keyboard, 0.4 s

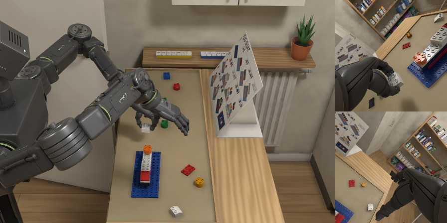R 15 841 943, 0 100 0, 100 0 -1, 81, tips 13 -10 103, 18 89 104, 3 90 105, -11 90 102, -24 88 86. L -67 1066 1204, 0 100 1, -99 0 15, 27, tips 13 -19 104, 20 -58 105, 5 -58 105, -8 -34 48, -18 -34 44. Base. Camera 1172, 1 64 77, 100 -1 0

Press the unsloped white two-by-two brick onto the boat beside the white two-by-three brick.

L> d4 r18 s88 q4 x15 ring -1 -1 -1 little 0 -1 -1
